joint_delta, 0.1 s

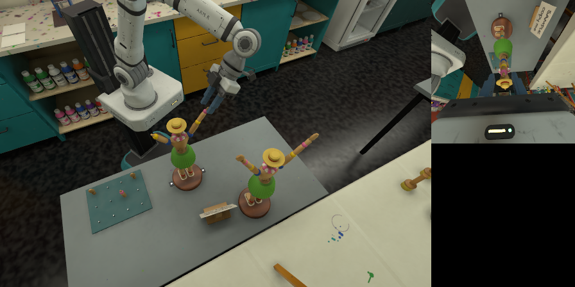R joints -10 17 93 -26 91 130, 512 -22 1147, -25 -49 -84, 90 -43 -1, 37. Torso joints 487. Base. Camera 843 -414 1662, -35 46 -82, 79 61 1

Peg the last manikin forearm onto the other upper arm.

R499460512524505489500 B500500500
